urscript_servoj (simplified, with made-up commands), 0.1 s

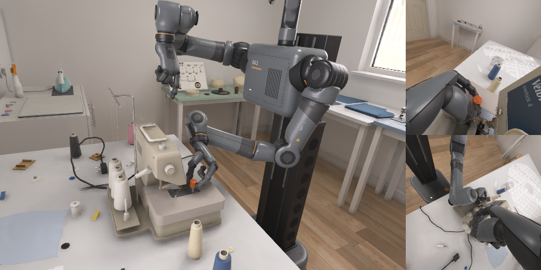R joints 84 52 -53 108 98 -101 -30, 521 -89 1123, 22 -52 -83, -16 82 -55, 0, tips 35 77 95, 30 110 121, 6 40 65, -13 38 60. L joints 11 -4 -35 92 -49 -116 167, 509 165 865, 68 33 -65, 57 -80 19, 6, tips 17 -31 123, 25 -62 125, 6 -45 64, -14 -43 56. Torso joints 643. Base. Camera 849 767 1312, -47 -79 -38, -87 49 6
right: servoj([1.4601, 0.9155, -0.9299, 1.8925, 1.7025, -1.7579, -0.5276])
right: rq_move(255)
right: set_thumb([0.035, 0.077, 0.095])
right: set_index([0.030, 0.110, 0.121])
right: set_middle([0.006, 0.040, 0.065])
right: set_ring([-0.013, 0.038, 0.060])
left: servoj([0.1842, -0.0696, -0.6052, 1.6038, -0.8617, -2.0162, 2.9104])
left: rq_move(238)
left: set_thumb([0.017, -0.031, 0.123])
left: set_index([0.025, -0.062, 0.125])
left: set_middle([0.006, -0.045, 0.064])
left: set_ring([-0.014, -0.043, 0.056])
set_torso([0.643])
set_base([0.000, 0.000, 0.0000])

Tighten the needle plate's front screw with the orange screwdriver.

right: set_thumb([0.035, 0.077, 0.094])
right: set_index([0.029, 0.110, 0.121])
left: servoj([0.1820, -0.0711, -0.6077, 1.6046, -0.8638, -2.0174, 2.9119])
left: rq_move(255)
left: set_thumb([0.020, -0.043, 0.120])
left: set_index([0.024, -0.050, 0.121])
set_base([0.000, 0.000, -0.0002])
